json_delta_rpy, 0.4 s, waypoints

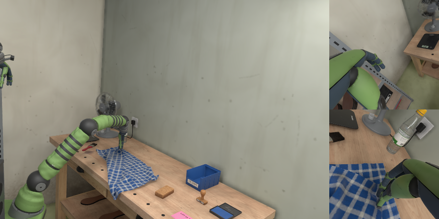R 539 -707 60, -7 1 -100, 98 -16 -7, 4, tips 15 31 147, 24 49 144, 6 50 143. L 361 20 508, 0 0 -100, -100 0 0, 118, tips 15 27 141, 23 -110 144, 6 -110 144. Camera -1447 -579 816, 95 -21 -21, -19 -98 10

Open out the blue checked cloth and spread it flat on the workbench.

{"right": {"position": {"x": -9.3, "y": -16.1, "z": -12.6}, "grip": 0.34, "thumb": {"thumb_x": 0.5, "thumb_y": -16.9, "thumb_z": 0.0}, "index": {"index_x": -0.8, "index_y": 18.8, "index_z": -0.4}, "middle": {"middle_x": 0.0, "middle_y": 18.7, "middle_z": 0.2}}, "left": {"position": {"x": 0.0, "y": 0.1, "z": 0.0}, "rotation": {"roll": -0.1, "pitch": -0.1, "yaw": 0.0}}}
